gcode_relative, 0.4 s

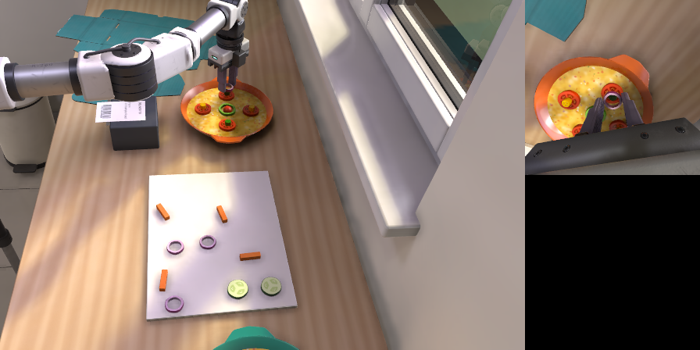R 764 386 63, 0 0 -100, 59 81 0, 32. Base. Camera 802 -685 815, 6 70 -71, 100 1 10

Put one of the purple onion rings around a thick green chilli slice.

G91 G1 X0.7 Y-0.4 Z-15.3 A0.0 B0.0 C0.0 S41.2
